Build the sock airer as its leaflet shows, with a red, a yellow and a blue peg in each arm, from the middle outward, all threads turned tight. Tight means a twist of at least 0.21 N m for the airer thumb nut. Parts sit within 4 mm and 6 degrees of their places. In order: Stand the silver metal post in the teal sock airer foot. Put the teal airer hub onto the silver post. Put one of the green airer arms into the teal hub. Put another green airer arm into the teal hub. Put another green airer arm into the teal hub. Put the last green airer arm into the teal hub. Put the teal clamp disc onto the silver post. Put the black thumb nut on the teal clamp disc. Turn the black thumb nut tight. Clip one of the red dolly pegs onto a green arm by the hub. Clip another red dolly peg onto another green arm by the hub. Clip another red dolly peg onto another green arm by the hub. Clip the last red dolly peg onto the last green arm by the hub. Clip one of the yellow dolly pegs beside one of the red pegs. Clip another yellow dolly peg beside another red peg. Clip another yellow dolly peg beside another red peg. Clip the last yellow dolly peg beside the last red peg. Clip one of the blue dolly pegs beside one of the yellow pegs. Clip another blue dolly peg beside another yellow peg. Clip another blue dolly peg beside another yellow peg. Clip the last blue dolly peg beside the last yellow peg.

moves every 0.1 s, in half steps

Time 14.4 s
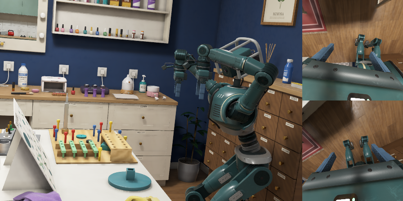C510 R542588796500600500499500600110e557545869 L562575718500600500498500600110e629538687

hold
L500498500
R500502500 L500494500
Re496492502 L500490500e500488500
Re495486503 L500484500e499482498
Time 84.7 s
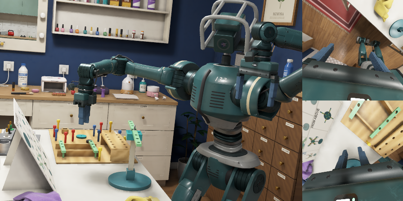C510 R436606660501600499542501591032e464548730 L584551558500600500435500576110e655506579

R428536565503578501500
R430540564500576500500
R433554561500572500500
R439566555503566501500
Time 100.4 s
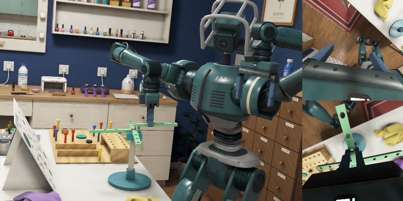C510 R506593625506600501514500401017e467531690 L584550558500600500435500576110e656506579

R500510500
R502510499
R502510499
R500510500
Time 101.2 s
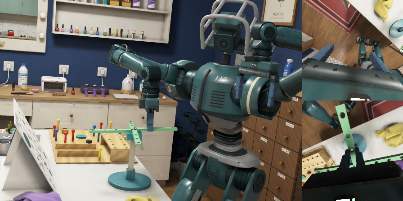C510 R507598624507600501514500401017e467533689 L584550558500600500435500576110e656506579

R500508500
hold
R500502500
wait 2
R500500500500500500515
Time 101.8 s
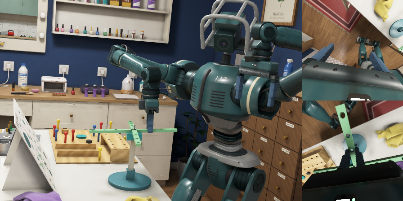C510 R507599625507600501514500401017e467533689 L584550558500600500435500576110e656506579

hold
hold
hold
hold
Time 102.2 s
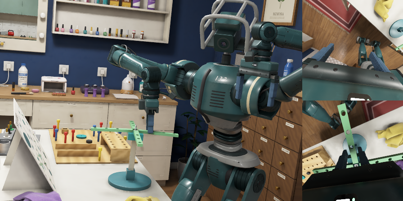C510 R507599625507600501514500401032e467533689 L584550558500600500435500576110e656506579

hold
hold
R500486500
R500472500
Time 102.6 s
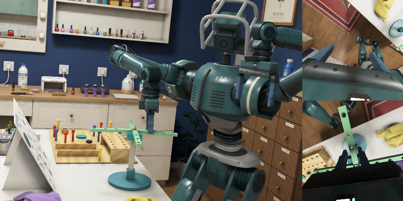C510 R507598625507600501514500401032e467533689 L584551558500600500435500576110e656506579

R500458500
R501452502
R501462502
R500476500
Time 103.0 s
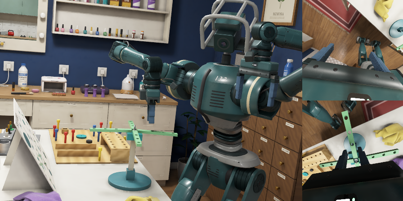C510 R507589625506600501514500401032e468529690 L584550558500600500435500576110e656506579

R500488500
hold
hold
hold
B498498498
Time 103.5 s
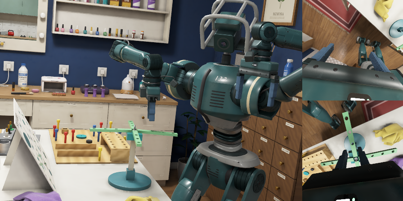C510 R507587625507600501514500401032e468528691 L584550558500600500435500576110e656506579

B494492492
B488484485
B482477478
B479473474
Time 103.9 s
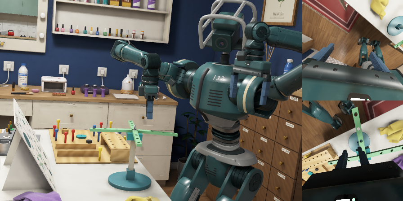C510 R504587636507600501510500401032e468528703 L579551565500600500439500579110e651506584

B478471473
B479473475
B483478479
B489486486
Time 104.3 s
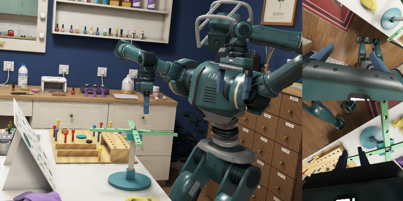C510 R501587657507600500503500400032e471529727 L570550582500600500445500584110e644506594

B495494494
hold
hold
hold
